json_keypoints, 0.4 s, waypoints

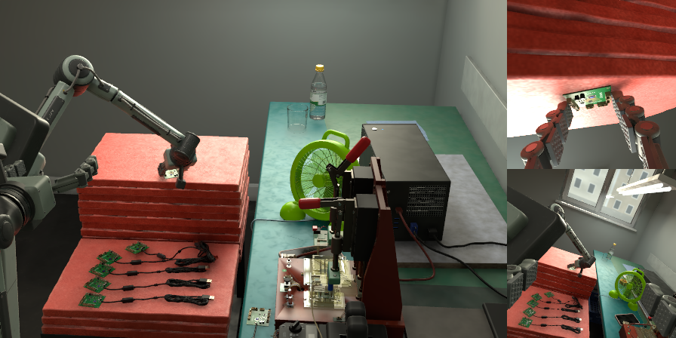R 321 -74 707, 6 100 -7, 99 -5 13, 116. L 347 722 300, -32 69 -64, -90 -43 0, 49. Camera 709 -1026 1186, -6 89 -45, 100 7 0
{"right": {"points": [312.9, -193.3, 715.3, 253.2, -70.2, 697.9, 387.8, -77.5, 716.0]}, "left": {"points": [386.2, 638.6, 377.2, 315.9, 707.1, 300.1, 378.7, 736.7, 300.4]}}

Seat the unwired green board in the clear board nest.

{"right": {"points": [312.6, -193.7, 715.4, 252.9, -70.6, 698.0, 387.5, -77.9, 716.1]}, "left": {"points": [398.7, 606.9, 418.0, 345.7, 685.4, 340.3, 392.9, 701.3, 340.2]}}
